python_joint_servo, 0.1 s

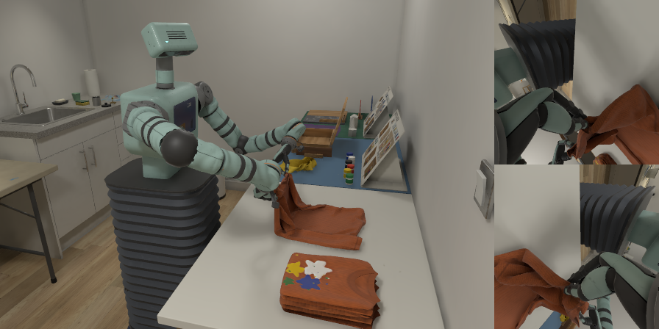R joints 77 64 -93 100 -49 52 -8, 440 -110 140, 42 71 -56, -90 28 -32, 0, tips 15 32 105, 19 43 106, 4 36 103. L joints 29 23 -7 98 129 -131 -102, 440 115 140, 42 -72 -56, 91 27 32, 0, tips 14 -35 105, 19 -42 106, 4 -40 105. Torso joints 291. Base. Camera 673 -1225 690, -26 90 -35, 96 27 -3
right.servo_j([1.347, 1.111, -1.627, 1.751, -0.847, 0.906, -0.138])
right.gripper.move(0.000)
right.move_thumb(0.015, 0.032, 0.105)
right.move_index(0.019, 0.043, 0.106)
right.move_middle(0.004, 0.036, 0.103)
left.servo_j([0.515, 0.405, -0.127, 1.712, 2.257, -2.289, -1.785])
left.gripper.move(0.000)
left.move_thumb(0.014, -0.035, 0.105)
left.move_index(0.019, -0.042, 0.106)
left.move_middle(0.004, -0.040, 0.105)
torso.move(0.291)
base.move(0.000, 0.000, 0.000)

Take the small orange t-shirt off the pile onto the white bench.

right.servo_j([1.344, 1.118, -1.676, 1.831, -0.928, 0.808, -0.113])
right.move_thumb(0.017, 0.064, 0.089)
right.move_index(0.015, 0.020, 0.094)
right.move_middle(0.005, 0.030, 0.099)
left.servo_j([0.442, 0.389, -0.141, 1.791, 2.193, -2.318, -1.854])
left.move_thumb(0.017, -0.065, 0.089)
left.move_index(0.014, -0.020, 0.094)
left.move_middle(0.004, -0.030, 0.099)
